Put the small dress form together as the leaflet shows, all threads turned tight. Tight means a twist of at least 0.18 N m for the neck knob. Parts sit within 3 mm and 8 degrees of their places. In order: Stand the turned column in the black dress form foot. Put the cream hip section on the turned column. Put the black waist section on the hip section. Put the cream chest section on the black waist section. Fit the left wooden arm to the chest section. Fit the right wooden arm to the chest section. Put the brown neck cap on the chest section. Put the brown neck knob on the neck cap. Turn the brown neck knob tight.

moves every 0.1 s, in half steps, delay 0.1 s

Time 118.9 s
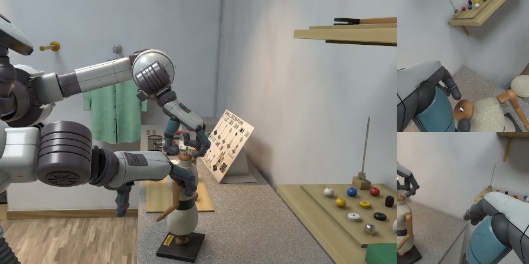C515 R480583428512584552591469529119t521486652i530630654m506630655e339551378 L494589512499600501402499522026t524474633i525410635m509446587e446531632

hold
hold
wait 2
L500496500
L500488500
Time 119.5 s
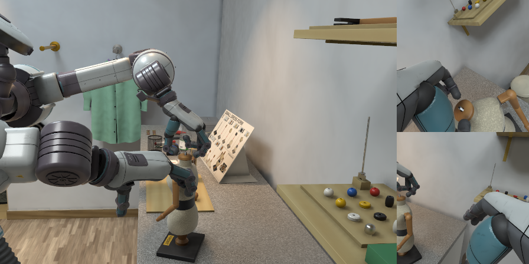C515 R480583428512584552591469529119t521486652i530630654m506630655e339551378 L494589512499600501402499522026t524474633i525409635m509446592e446531632

L500474500
L500458500
L500452500
L500456500e492474499
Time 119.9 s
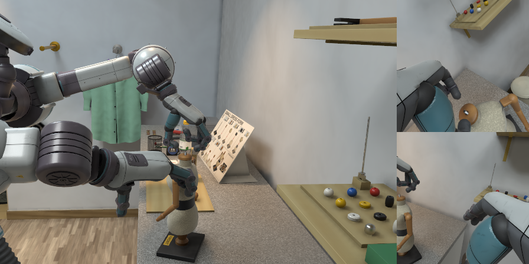C515 R480583428512584552591469529119t521486652i530630654m506630655e339551378 L494582512499600501403499522026t524474633i525409635m509446592e446529632

L500472500
L500486500
hold
hold
